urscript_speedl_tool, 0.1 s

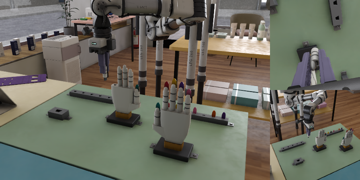R -115 285 896, 1 100 0, 41 0 91, 14. Base. Camera 459, 0 38 92, 100 1 0

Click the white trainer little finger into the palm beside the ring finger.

speedl(in_tool([-0.155, -0.095, -0.073, 0.00, 0.00, 0.00]), a=5)
rq_move(255)
set_base([0.000, 0.000, 0.00])
